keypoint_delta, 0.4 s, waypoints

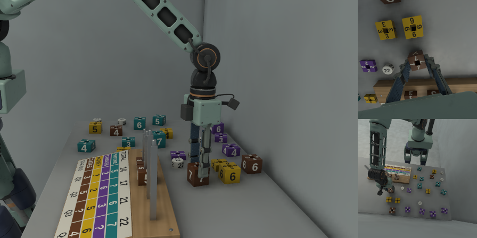R 64 347 789, 0 100 0, 38 0 -92, 43. Base. Camera 1197, 1 27 96, 100 -4 0

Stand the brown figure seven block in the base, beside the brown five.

R499455498504499490496499510 B500500500
